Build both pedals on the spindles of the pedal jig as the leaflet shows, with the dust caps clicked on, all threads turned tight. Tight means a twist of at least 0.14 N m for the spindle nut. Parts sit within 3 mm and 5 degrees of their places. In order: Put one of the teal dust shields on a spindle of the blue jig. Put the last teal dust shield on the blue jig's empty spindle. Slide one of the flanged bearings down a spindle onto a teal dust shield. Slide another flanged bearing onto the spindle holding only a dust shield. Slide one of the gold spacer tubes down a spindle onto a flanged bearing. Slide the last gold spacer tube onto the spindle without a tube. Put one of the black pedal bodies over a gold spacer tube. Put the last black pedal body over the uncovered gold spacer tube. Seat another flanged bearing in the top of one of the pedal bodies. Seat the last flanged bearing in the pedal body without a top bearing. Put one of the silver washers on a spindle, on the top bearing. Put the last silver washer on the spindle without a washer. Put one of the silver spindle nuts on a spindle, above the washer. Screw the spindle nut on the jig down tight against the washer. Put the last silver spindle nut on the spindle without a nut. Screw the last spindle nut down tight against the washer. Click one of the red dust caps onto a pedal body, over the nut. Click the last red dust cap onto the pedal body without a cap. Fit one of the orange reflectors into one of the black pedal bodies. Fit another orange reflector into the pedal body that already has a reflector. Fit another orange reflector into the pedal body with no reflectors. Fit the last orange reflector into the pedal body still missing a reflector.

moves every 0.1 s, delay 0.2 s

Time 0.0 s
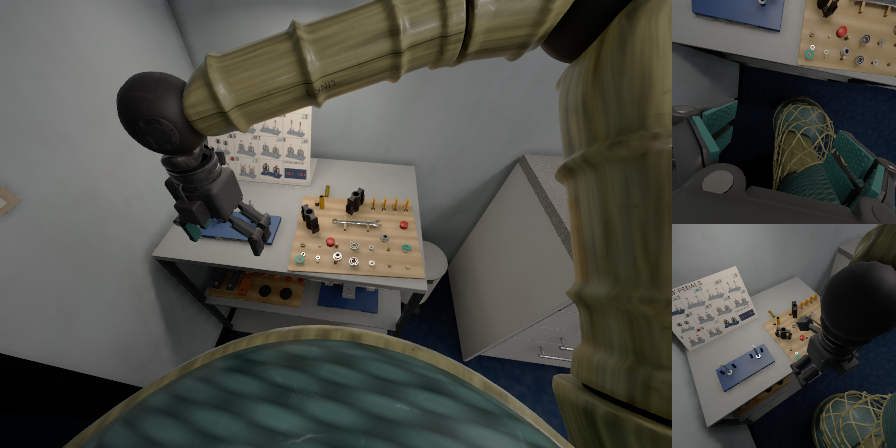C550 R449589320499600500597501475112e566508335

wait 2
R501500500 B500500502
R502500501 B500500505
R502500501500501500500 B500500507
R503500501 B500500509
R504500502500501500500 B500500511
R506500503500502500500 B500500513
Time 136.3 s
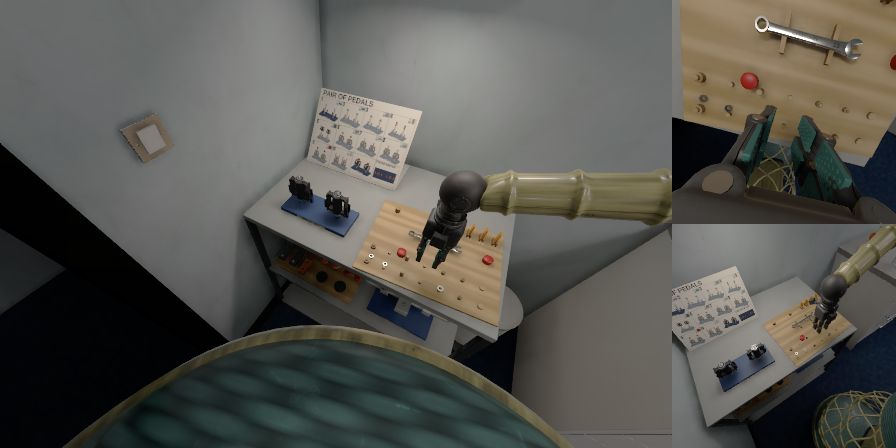C550 R563641342499600501586501450032e661546288

R517522486
R508520494e503513496
R502514498
R499507500
R499502500
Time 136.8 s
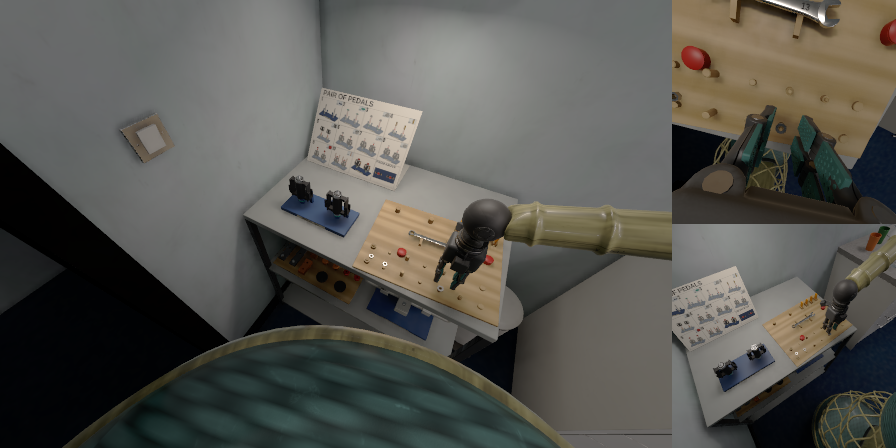C550 R574651333500600500586500450032e669552273

hold
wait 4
R499499501
hold
R499500500
hold
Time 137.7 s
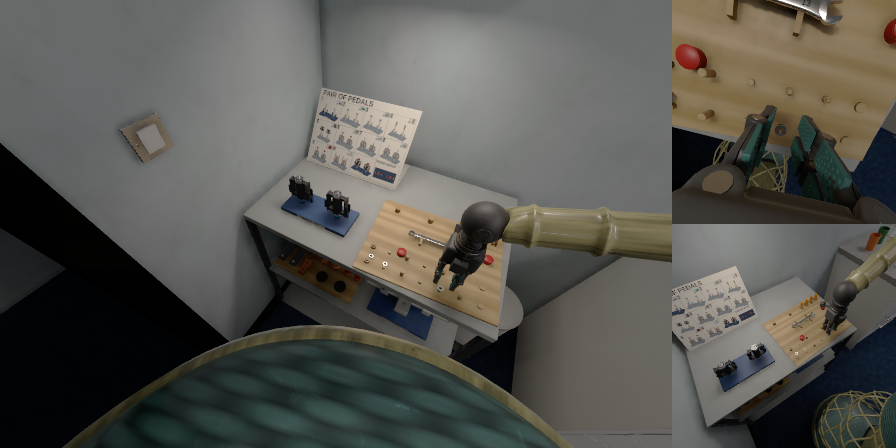C550 R574652333500600500586500450032e669553274

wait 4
R500503500
R500508500
R499512500
R499514500
R500512500
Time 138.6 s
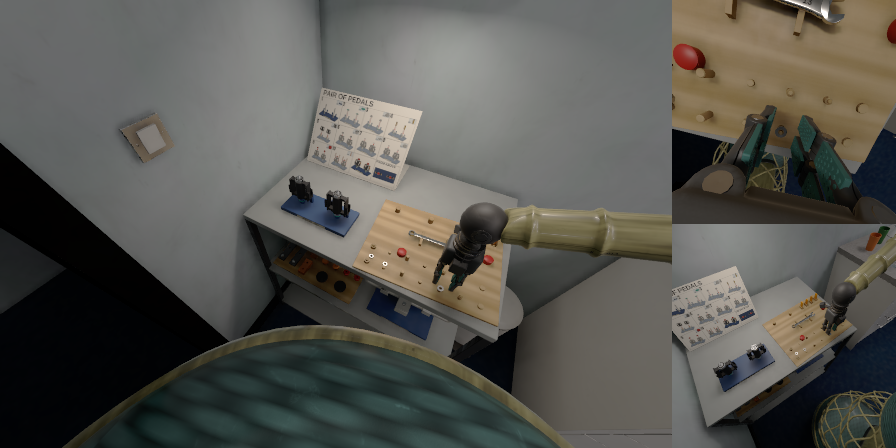C550 R574654333500600500586500450032e669554275

R500508500
hold
hold
hold
R500500500500500500476
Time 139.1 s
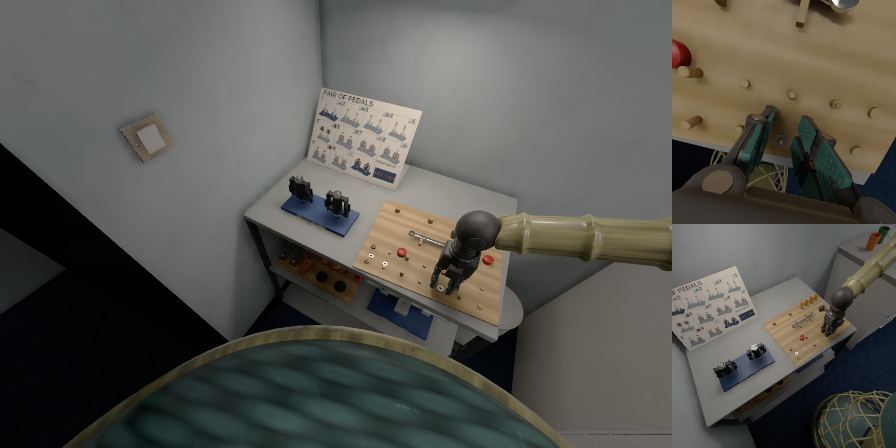C550 R573659333500600500586500450032e668556277

hold
hold
hold
hold
hold
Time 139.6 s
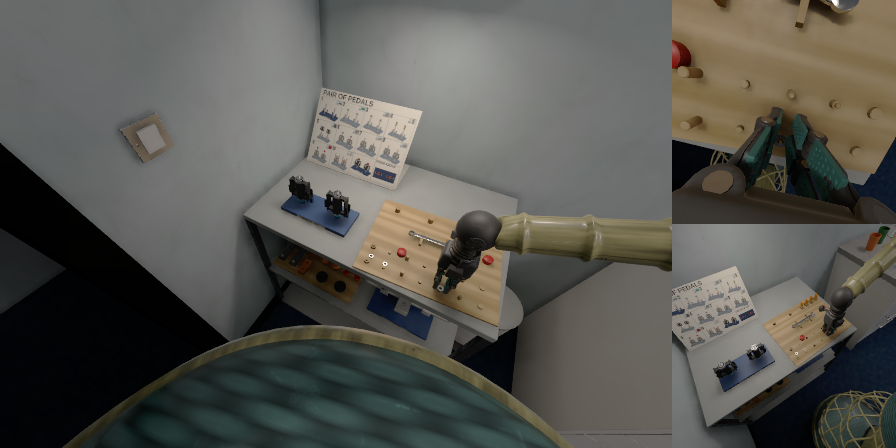C550 R574659333500600500586500450017e669556276

R499494500
R499487500
R499475501e501491494
R496465503e500486495
R490461509e494481505
R482462517e487478517
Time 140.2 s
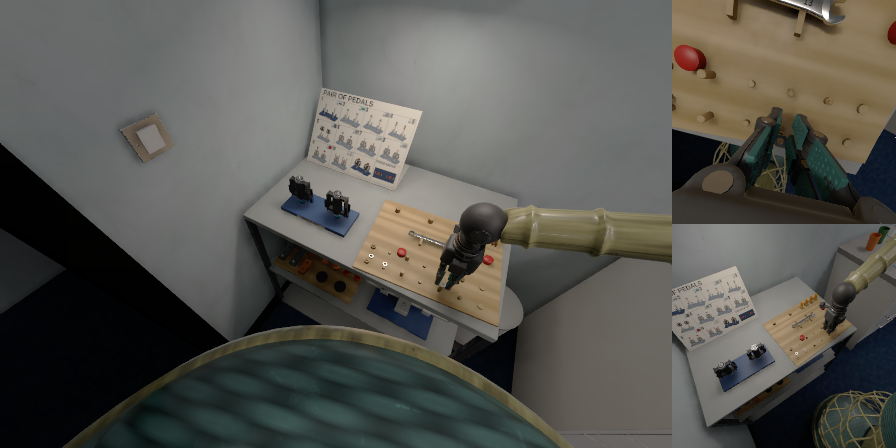C550 R573651333500600500586500450017e669553275

R472470526e479480532
R465478532e472483542
R462484535e469487545
R461486536e468490543
R461487536e466491541
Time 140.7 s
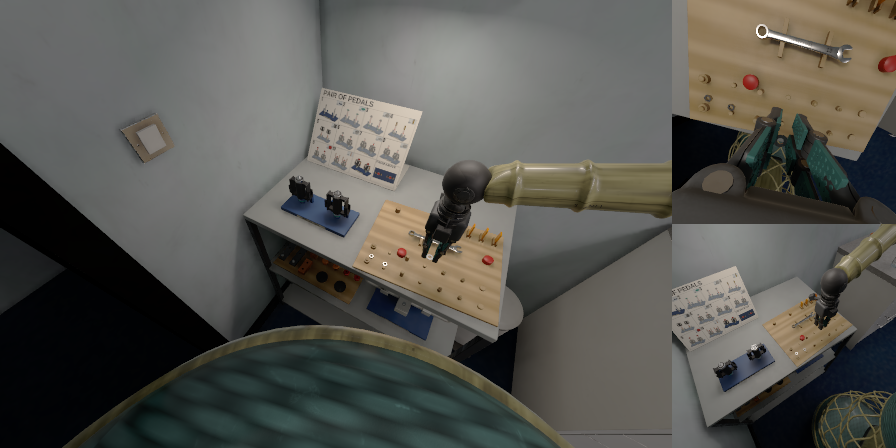C550 R558634348500600500586500450017e657541292

R461487536e466492538
R461486536e465493536
R461486537
R461487537
R461486536
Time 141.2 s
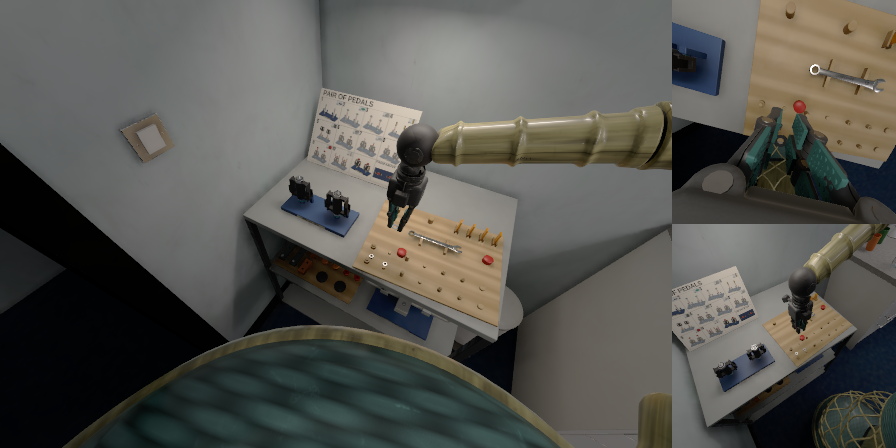C550 R539627366500600499586499450017e641537309

R462486536
R462486536
R461487536
R462487536
R465489533
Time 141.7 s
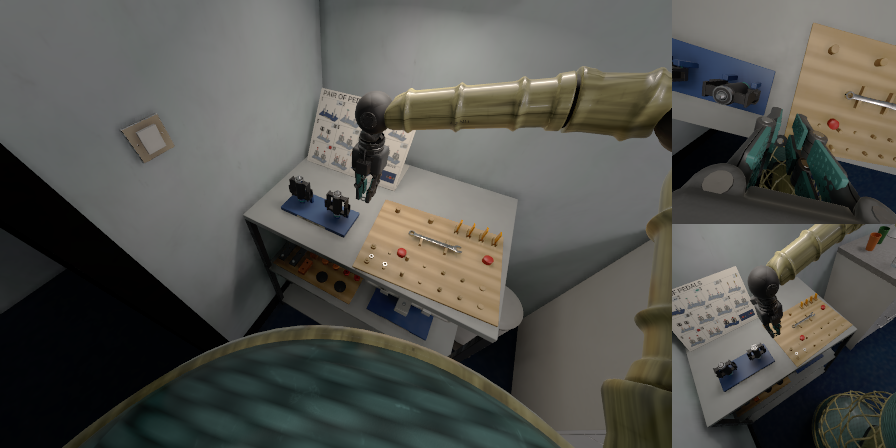C550 R517619387500600499586500450017e620534326

R471493527
R480504519
R488514513
R494517507
R499513502
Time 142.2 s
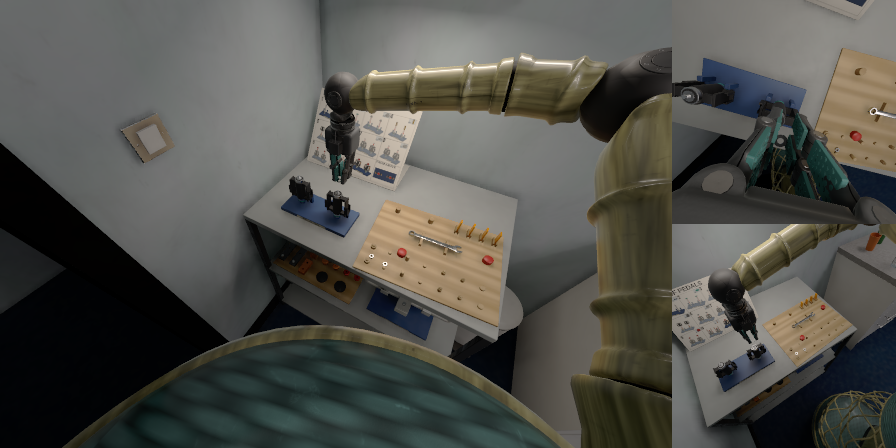C550 R502617401500600499587500450017e601535337

R500507499
R500502499
hold
hold
hold
hold
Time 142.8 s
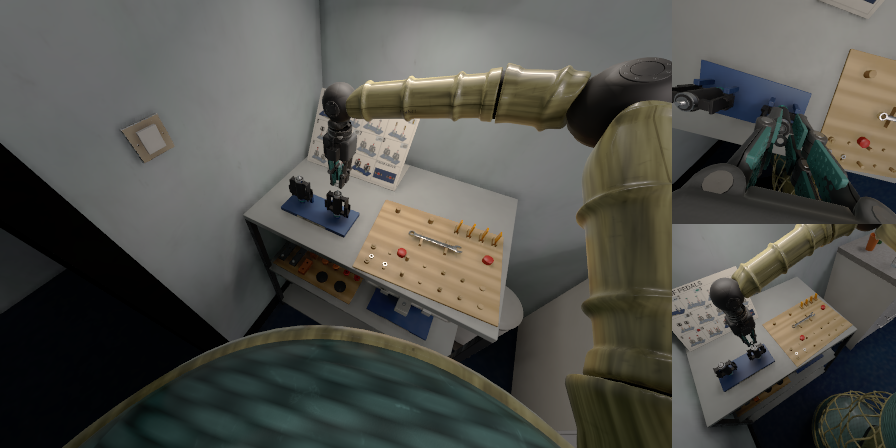C550 R501622403500600500586500450017e598538339

hold
R500504500
R500509500
R500512499
R499512499
R499509500
R500506500
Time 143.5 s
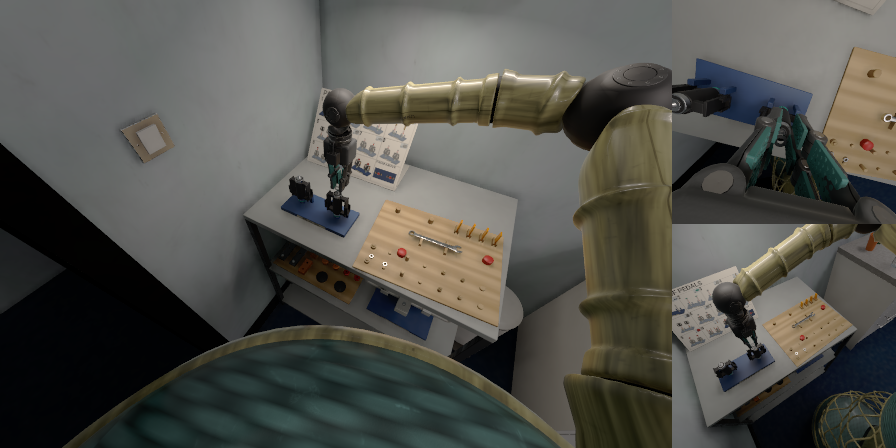C550 R501626402500600500586500450017e598540339

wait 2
R500500499
R500498499
R501498500
R501500500
R501502499
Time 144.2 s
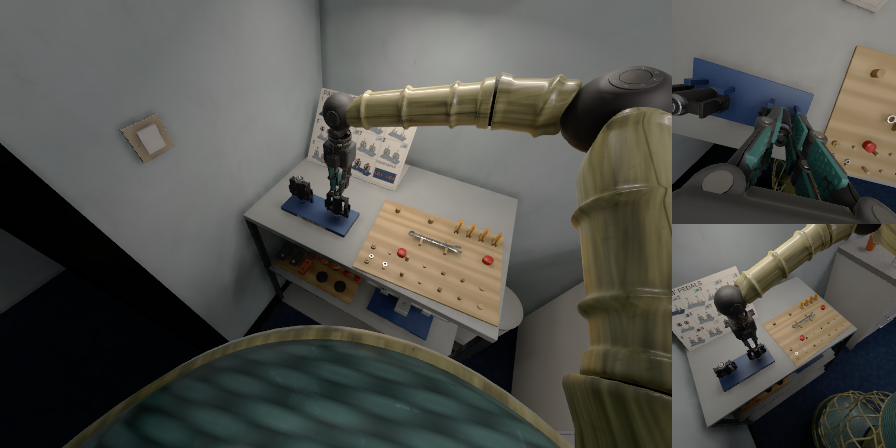C550 R501627402500600500586500450017e598541339

R500503499
hold
hold
R499499500
R499495500
R500489500
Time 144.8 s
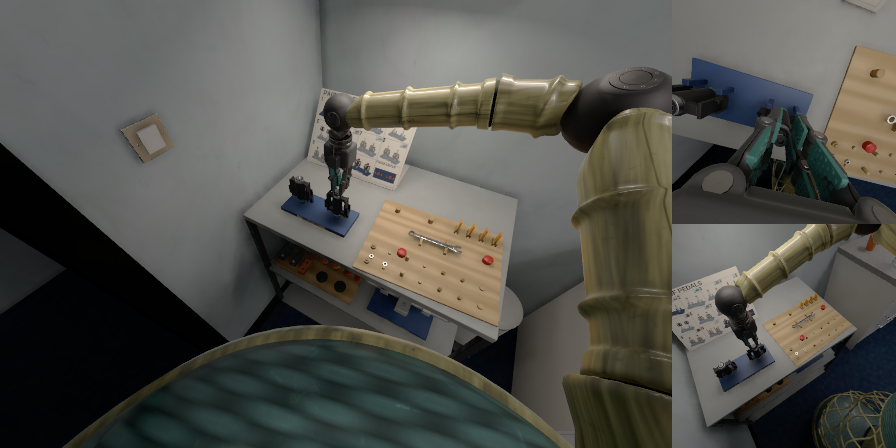C550 R501628402500600500586500450017e599541339

R500486500
R500488501
R499492501
R499496500
hold
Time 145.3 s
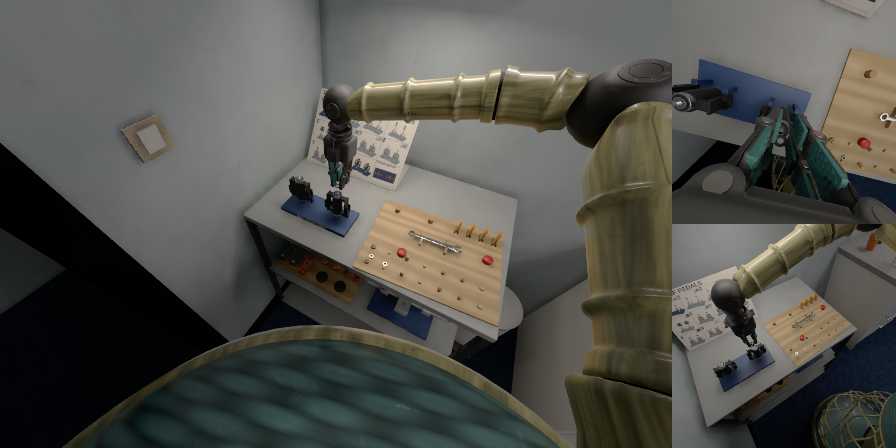C550 R501623403500600500586500450017e599539339

hold
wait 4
R500504500
R500509500
R499512500
R499512499
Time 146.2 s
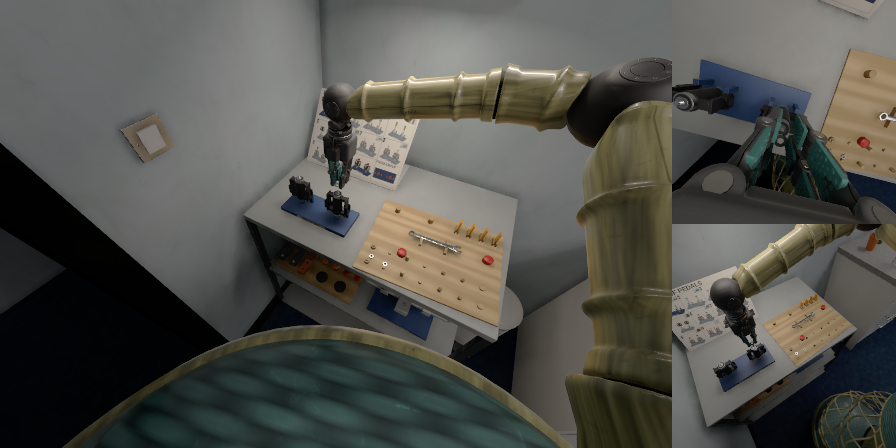C550 R501623403500600500586500450017e599539339

R500509499
R500506500
hold
hold
R500500500
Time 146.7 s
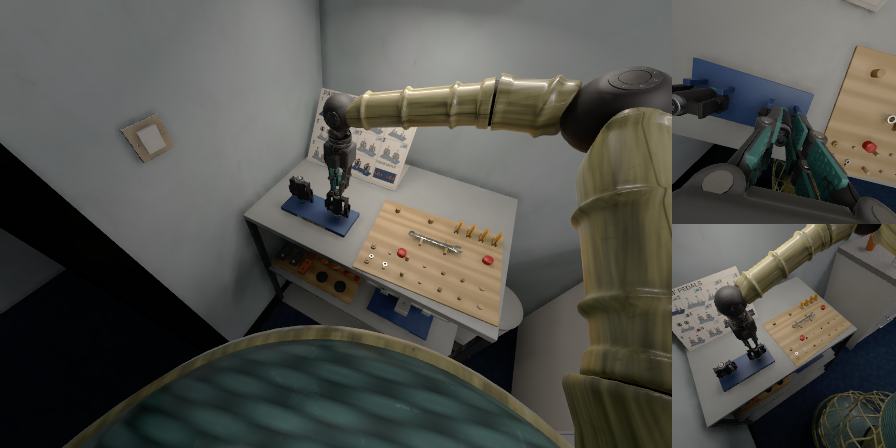C550 R501628402500600500586500450017e598541340

R500498500
hold
R500499500
R500502500
R500503500
R500502500
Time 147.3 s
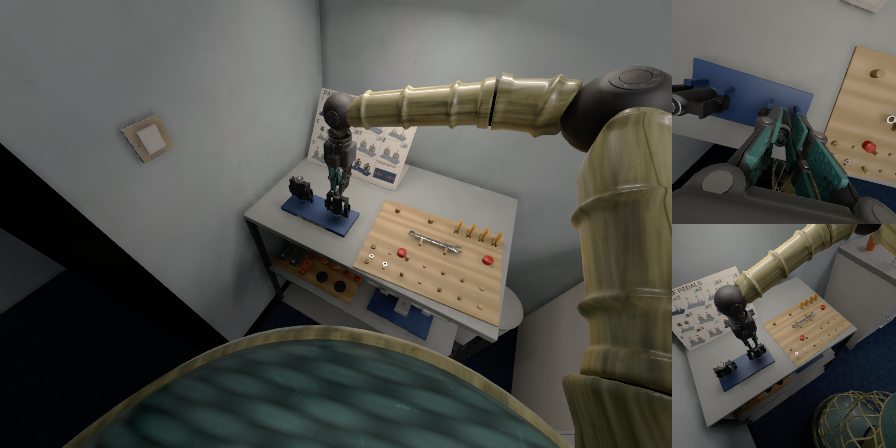C550 R501627403500600500586500450017e598541339

hold
hold
R500502500
R500504500
hold
R499501500
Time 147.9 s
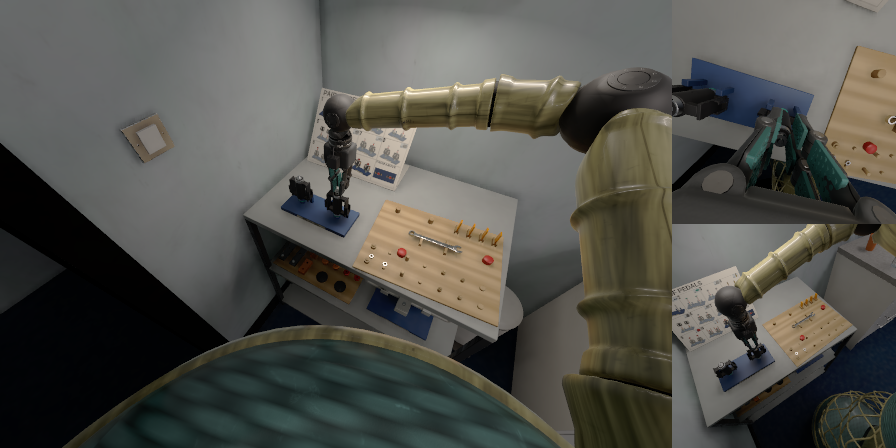C550 R501629403500600500586500450017e598542340

hold
R500500499
R500500500500500500510
R500500500
hold
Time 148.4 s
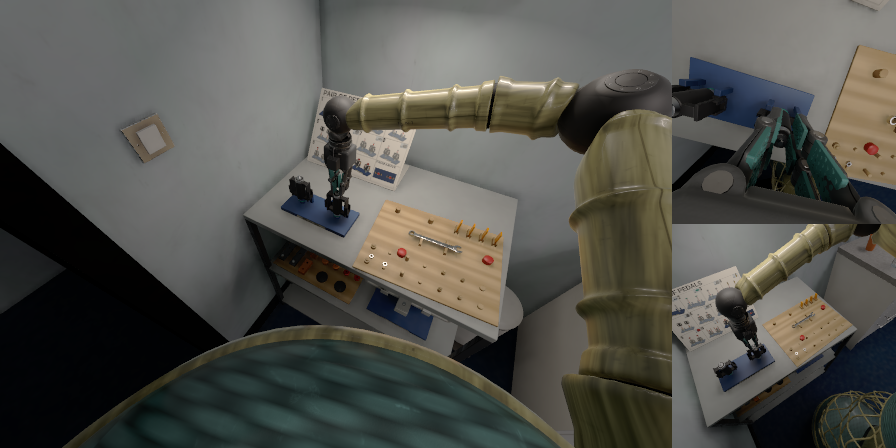C550 R501630402500600500586500450017e598542340

hold
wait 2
R500494500
R500488500
R501479498
R503474496500500500496
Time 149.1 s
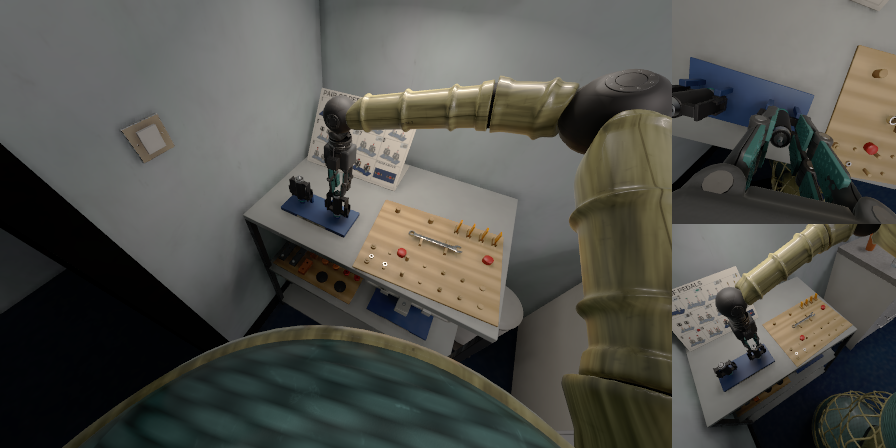C550 R501629402500600500586500450027e598542339

R507480491
R511492484
R518505477e523502490
R523515471500499500500
R527522466
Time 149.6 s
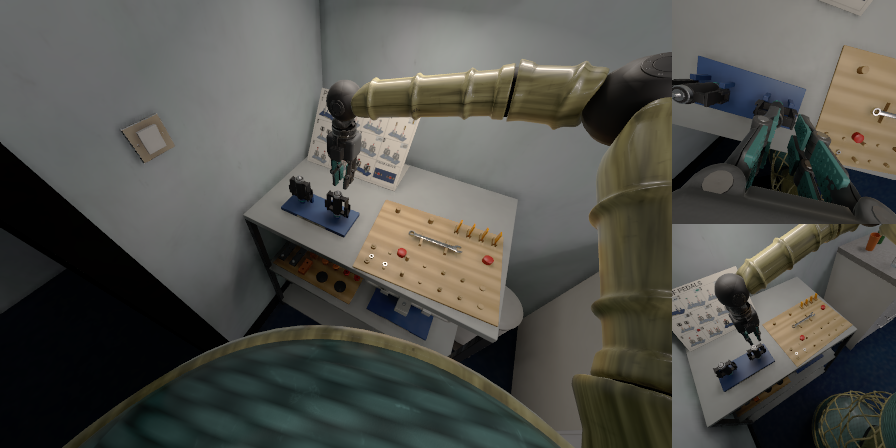C550 R504619398500600500586500450023e603536336

R528523464
R529524463499499500500
R529524463
R529524463
R528524463
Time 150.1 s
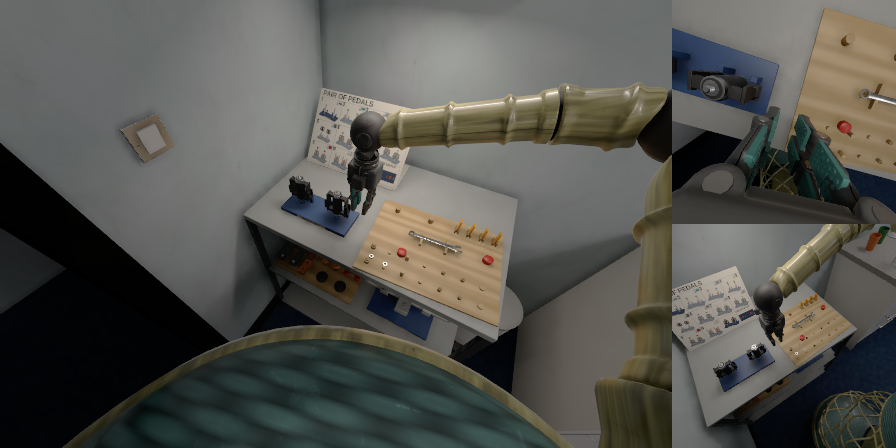C550 R519630380500600501587501451023e621539327

R527524464
R525524467499499499500
R519527475e518516489
R512528484e513517494
R506522493
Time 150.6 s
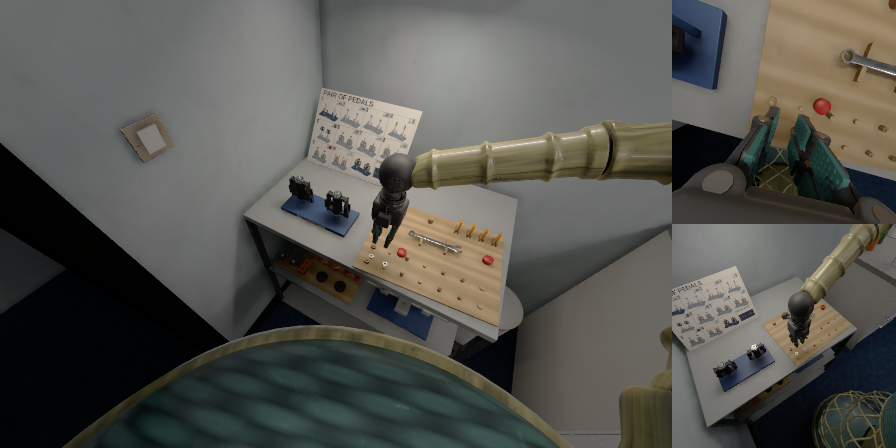C550 R534644360500600500588500452023e636543317

R501514498500500500500
R499507499
hold
hold
hold
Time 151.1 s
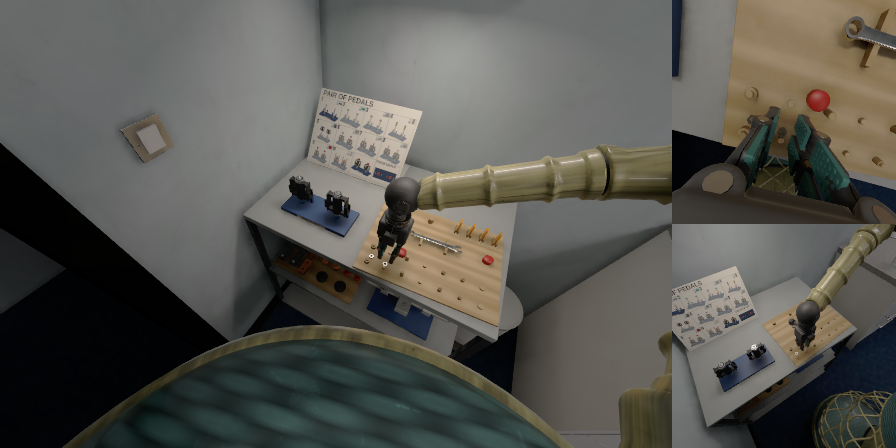C550 R537655355500600500588500452023e639549315

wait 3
R500504500
R501508500
R501512500
R500514500
R500512500
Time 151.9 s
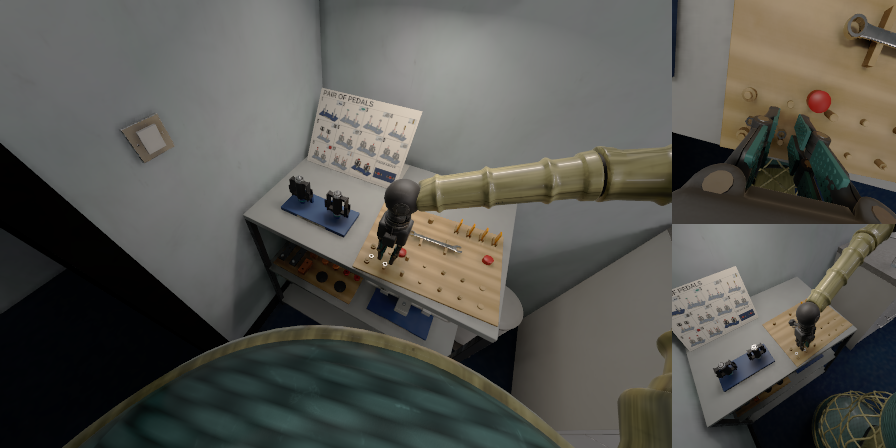C550 R537657355500600500588500452023e639551316

R500508500
hold
hold
hold
R500500500500500500477
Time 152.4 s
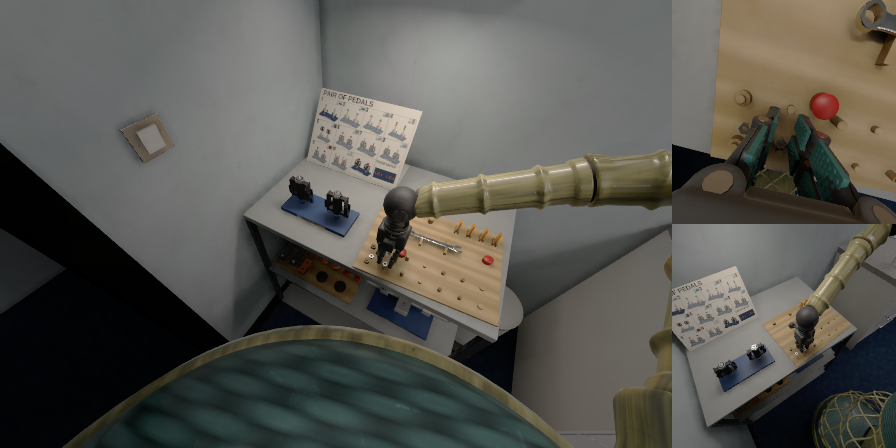C550 R537661355500600500588500452023e638553317

hold
hold
hold
hold
hold
hold
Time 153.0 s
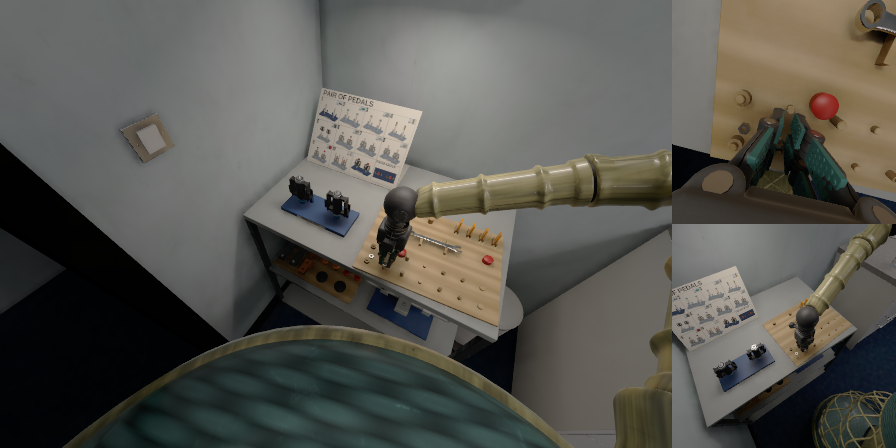C550 R537661355500600500588500452012e638553317

hold
R500495500
R500488500
R499478500
R499468500e503483493
R499458501e503479491
R496453504e501476492
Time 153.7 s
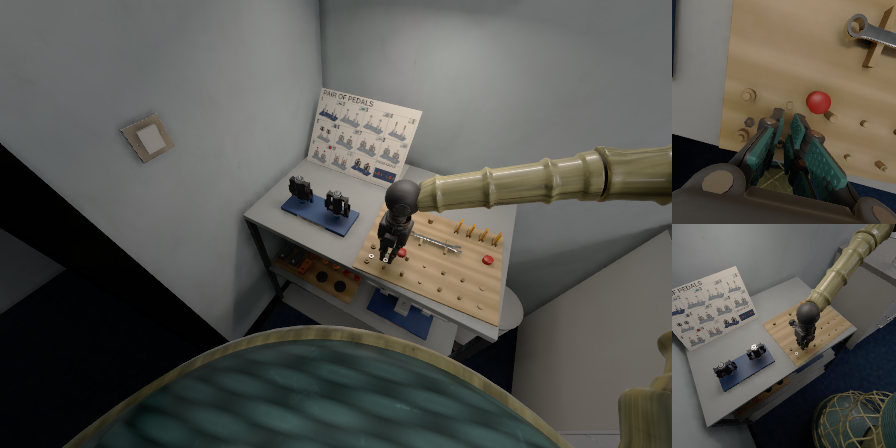C550 R537654355500600500588500452012e639550316

R489457510e493478500
R482465517e484483509
R473475525
R467483531
R464487534
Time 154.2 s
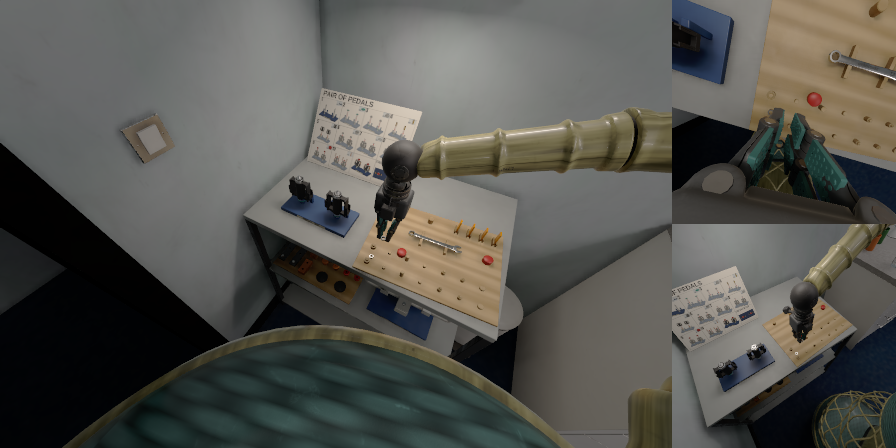C550 R532632361500600500588500452012e637538314

R463488535
R463489535501501500500
R464490535
R463490535
R463490535
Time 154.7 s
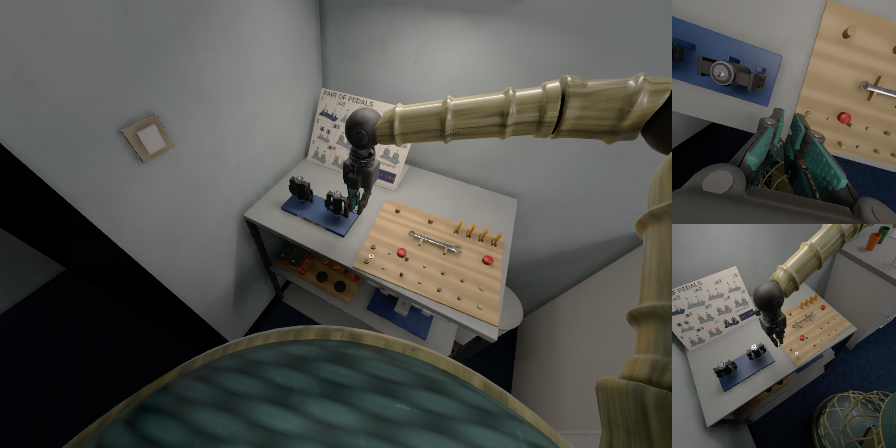C550 R512625380500600499587499451012e617535328

R463490535501501500500
R464489535
R464489534
R464490535
R463490535
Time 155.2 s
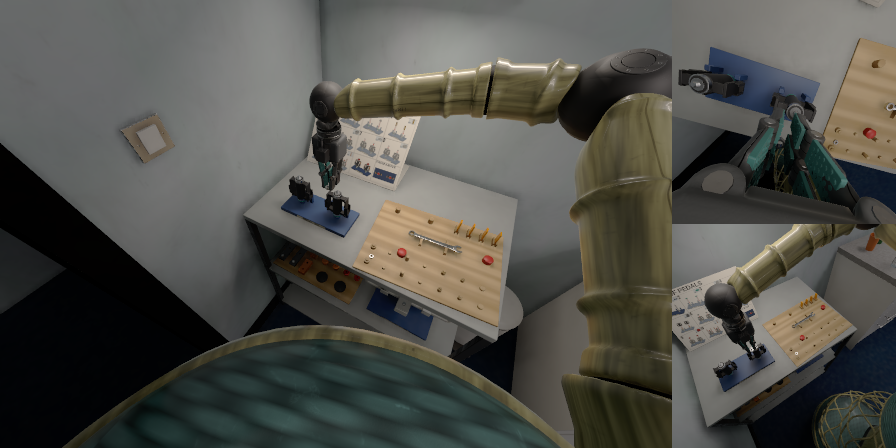C550 R492619400500600499587499451012e594536339

R464490534501501501500
R469493530
R475497525
R482507518
R489515511
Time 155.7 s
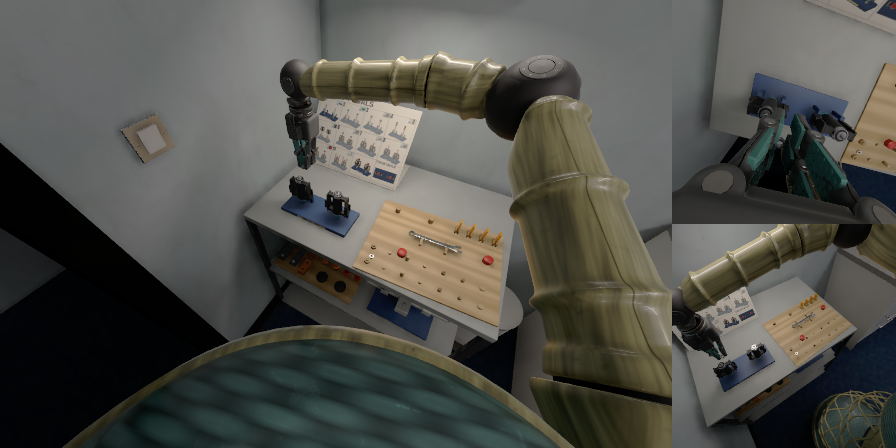C550 R474615418500600499587500450012e570540347

R496517505
R500513502
R500507500
hold
hold
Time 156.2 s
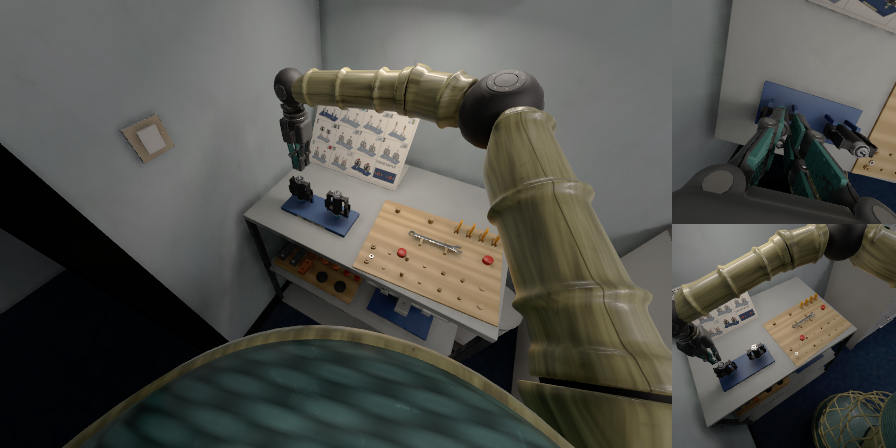C550 R469621422500600500586500450012e562545349

hold
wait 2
R500500499
R501500499
hold
hold
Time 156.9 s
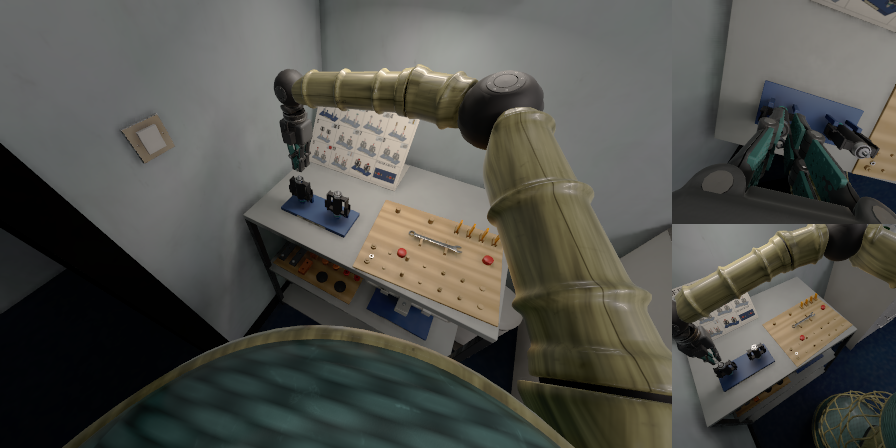C550 R469621422500600500587500450012e562545349

hold
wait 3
R500504500
R499509500
R499512499
R500512499
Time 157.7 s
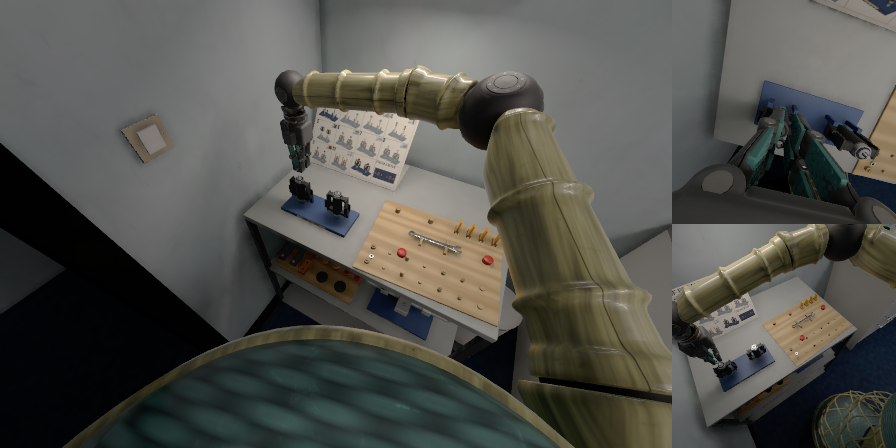C550 R470623422500600500586500450012e562546349

R500509499
R500505500
R500502500
hold
hold
R500500500
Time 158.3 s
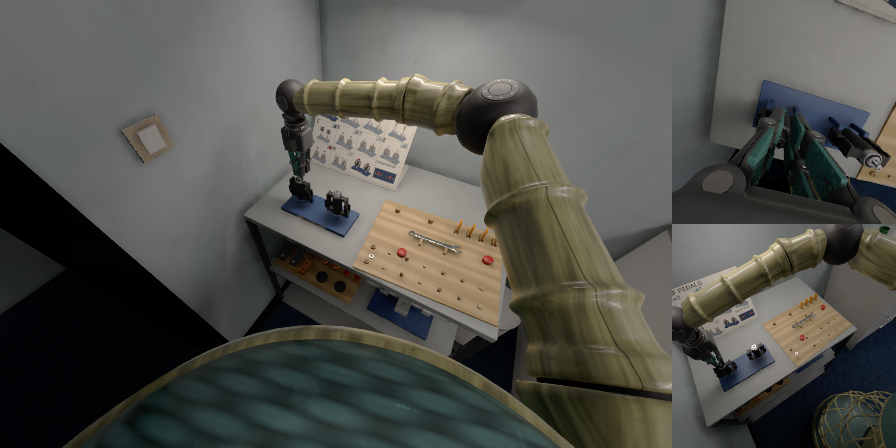C550 R469627422499600500586501450012e562548350

R500498500
hold
R501500501
R501502501
R500503500
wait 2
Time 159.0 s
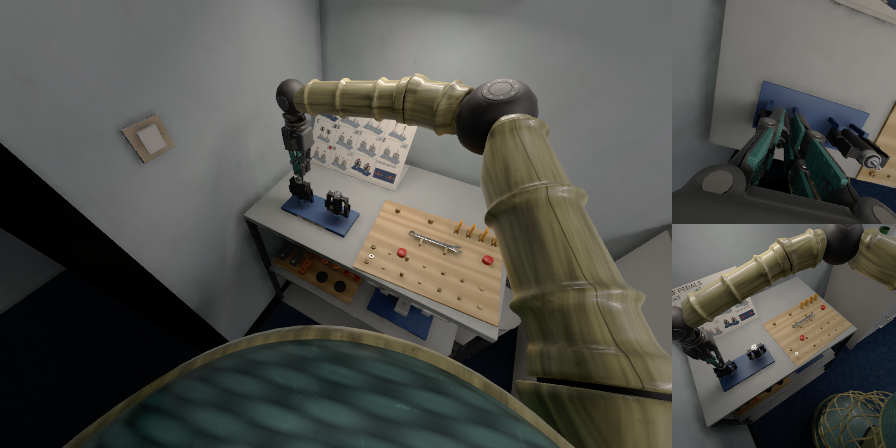C550 R470627422500600500586500450012e562548350

hold
R500502500
R500503500
hold
R500500499500501500500
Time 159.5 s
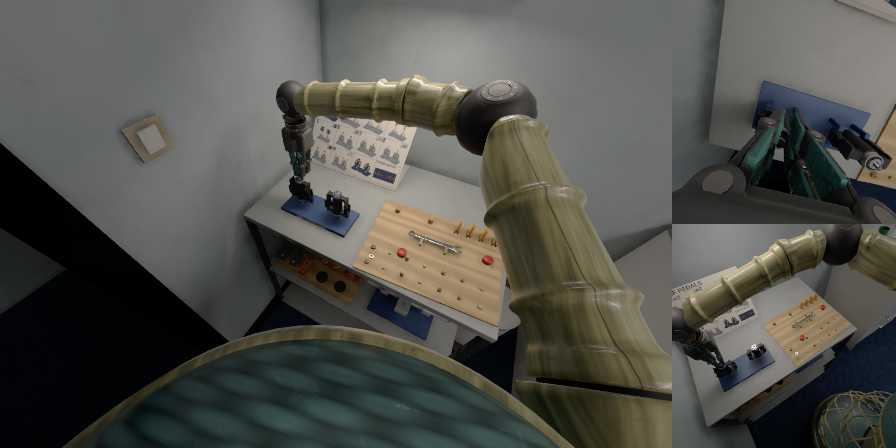C550 R470628422500600500586500450012e562549350

R501500499500508500500
R502500498500515500500
R502500498500519499500
R502500497500519499500
R502500497500519500500
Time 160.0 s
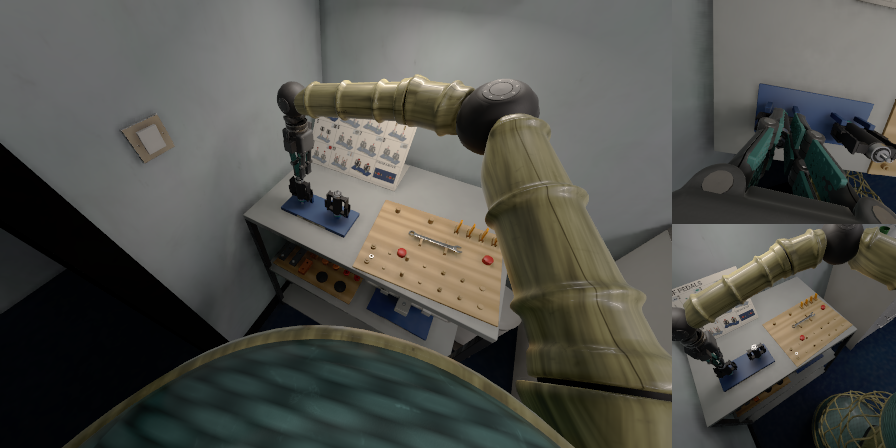C550 R470628422500600500578500437012e563548349

R502500497500519500500
R502500497500519500500
R502500497500519500500
R501500497500519500500
R501500497499517500500
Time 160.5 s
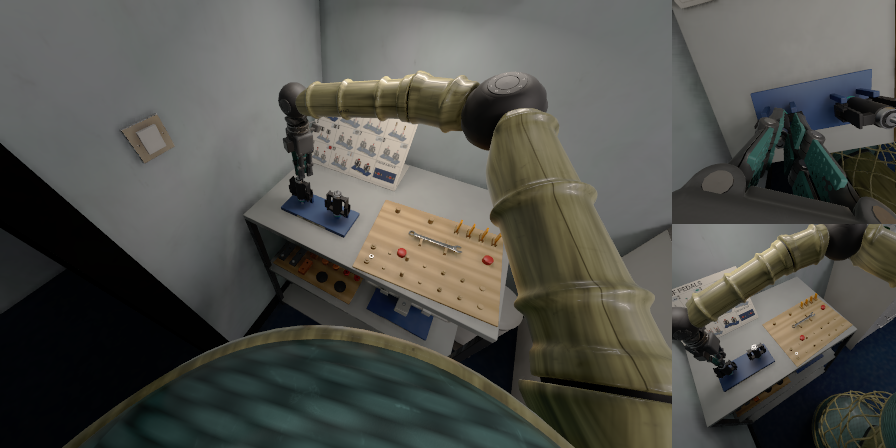C550 R471628420500600500549500413012e564546349

R501500498499510499500
R500500499
R500500500500501500500
hold
hold
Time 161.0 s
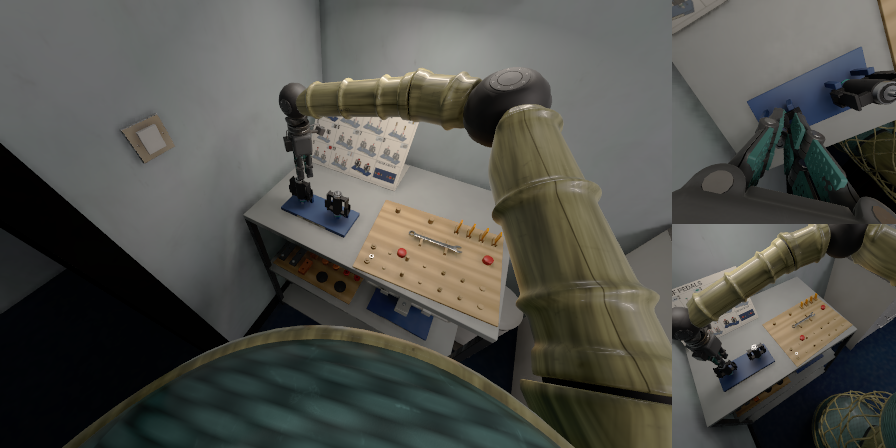C550 R472628420500600500531500405012e564544348

R500500500500499500510
hold
hold
hold
R499500499
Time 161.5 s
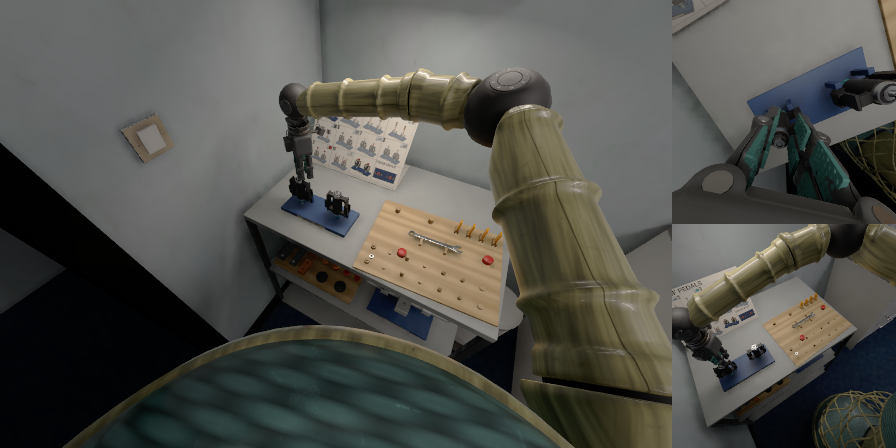C550 R472629420500600500531500405022e564544348

R495501498
R491501496
R489501496500495500500
R490500496500487500500
R495500498500479500500
R499500500500471500500
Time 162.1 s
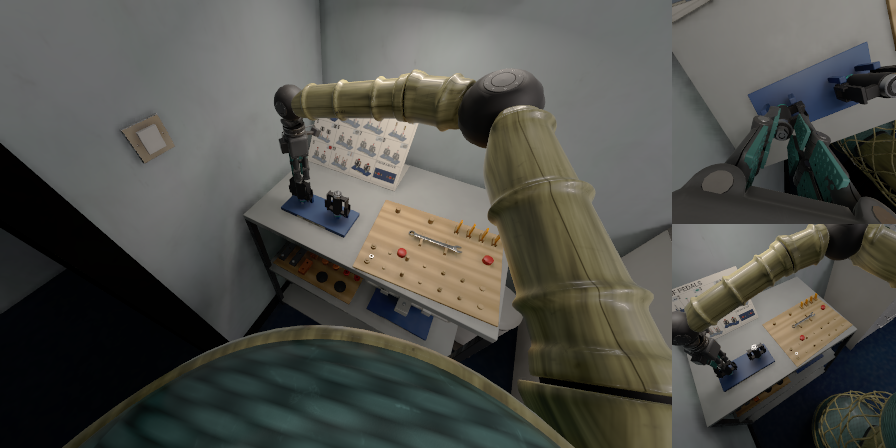C550 R468629418500600500537500407022e562545349

R500500500500463500500
R500500500500459500500
R500500500499457500500
R500500500499456500500
R499500499500456501500
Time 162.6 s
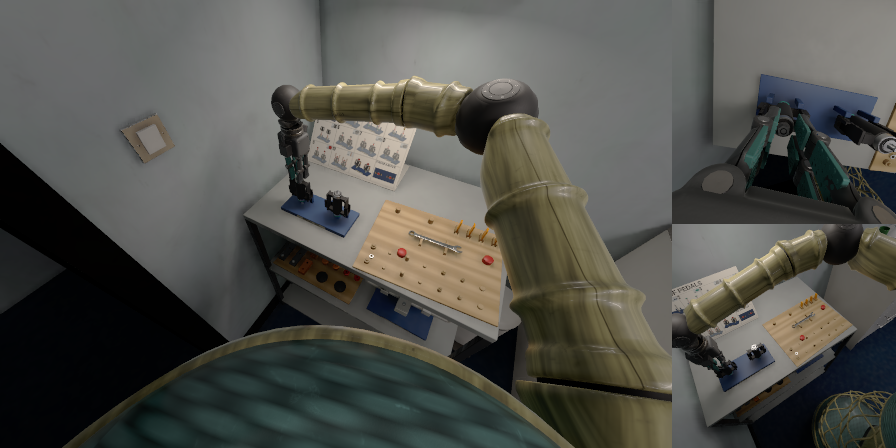C550 R467629418500600500585500448022e562548349

R500500499500457501500
R500500500500463500500
R499500500500472500500
R500500500500484500500
hold
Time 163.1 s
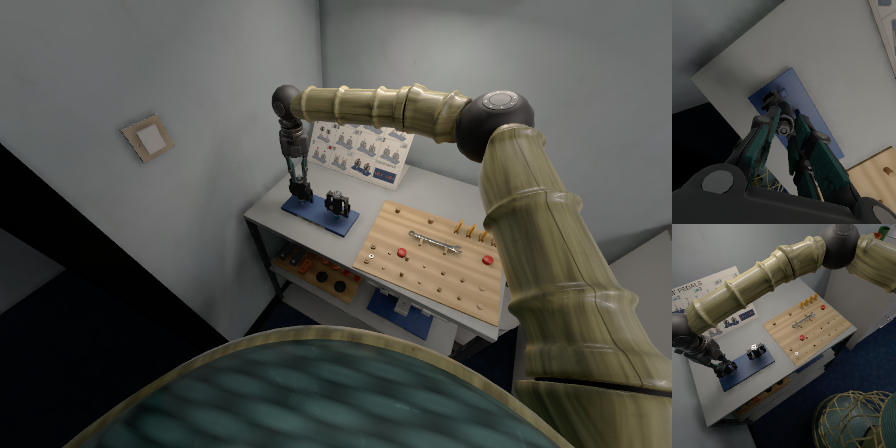C550 R467629418500600500596500526022e564553350

hold
hold
R499500500500500500478
hold
hold
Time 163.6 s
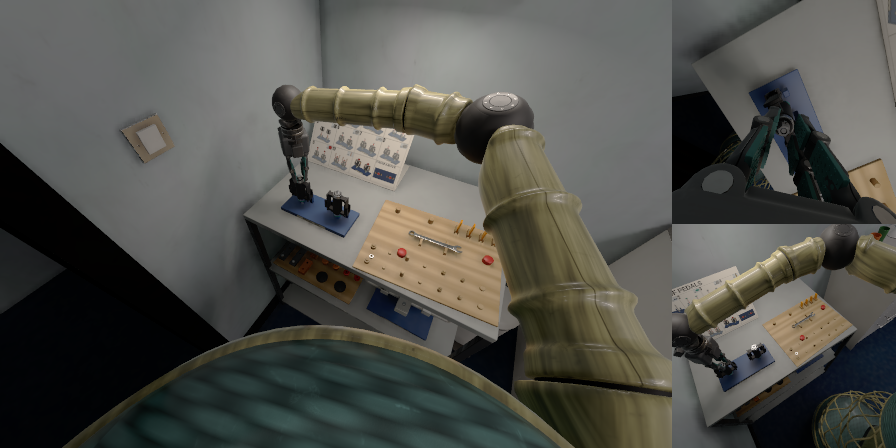C550 R467629418500600500595500531022e564554350

R500500499
R500500499500502500500
R500500499500514500500
R500500499500527499500e495490499
R500500499500539499500e492482498
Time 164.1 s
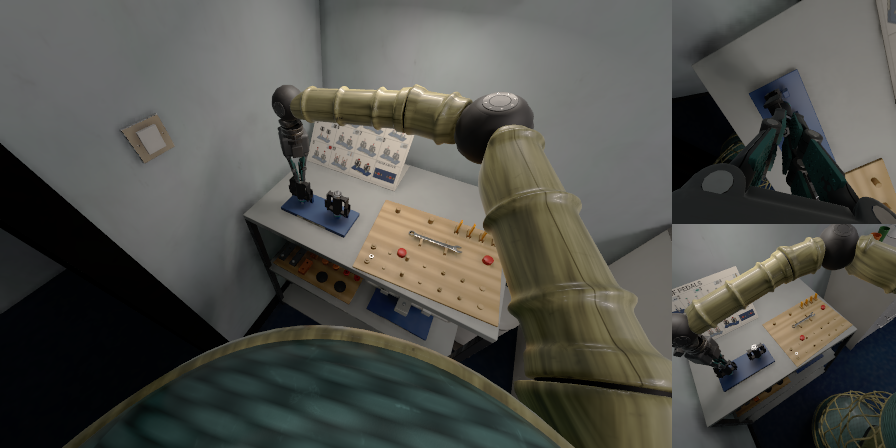C550 R467629418499600500598501522008e564553350

R500500499500548500500
R500500499500552499500
R500500499500552499500
R500500499500552499500
R500500499500552499500e493485497
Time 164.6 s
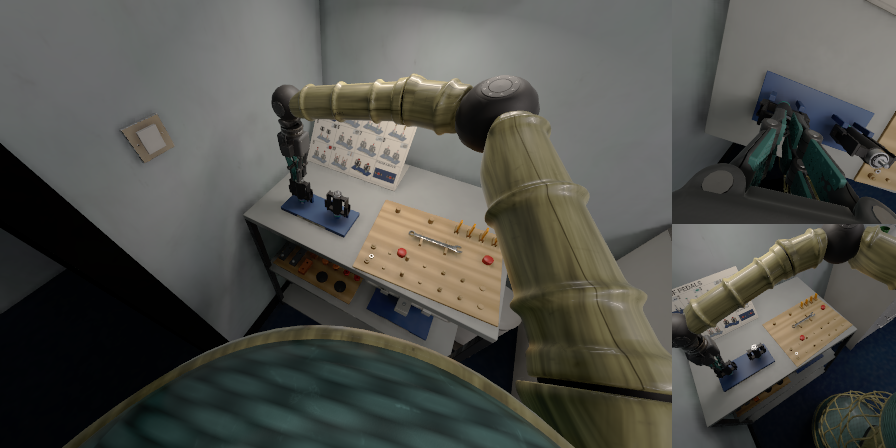C550 R467629418500600500585500447008e562547349

R500500499500553499500
R500500499501553499500
R500500499501552499500
R500500499500552499500
R500500499500552499500e490485496
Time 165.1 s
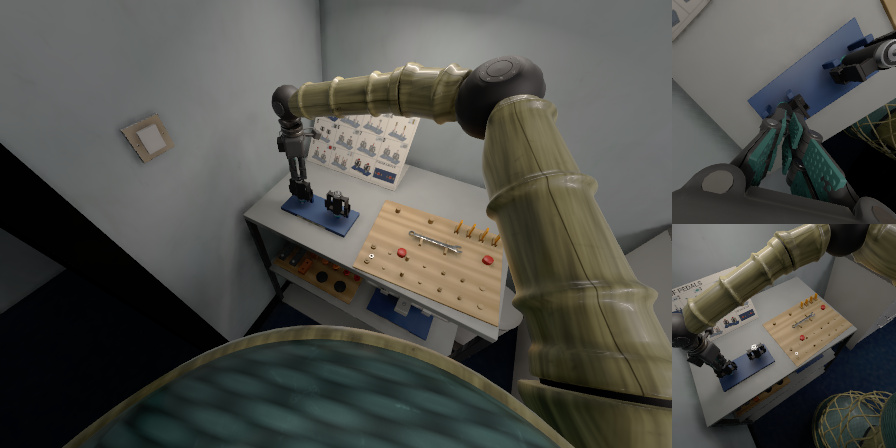C550 R467629418500600500502500400008e559540348

R500500499500552499500
R501500499500552499500
R501500499500552499500
R500500499500552499500e486482494
R500500499501553499500
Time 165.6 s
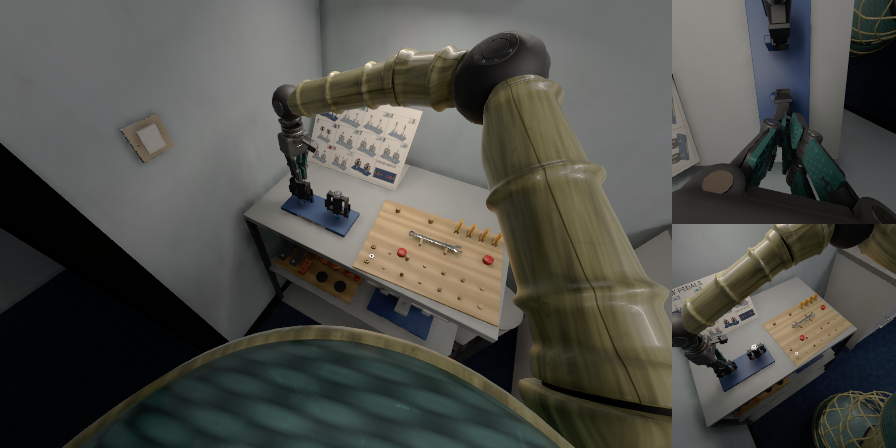C550 R467629418499600500417499444008e555533346

R500500499500554498500
R501500499500554498500
R501500499500554499500e481481492
R501500499500554499500
R501500499500555498500
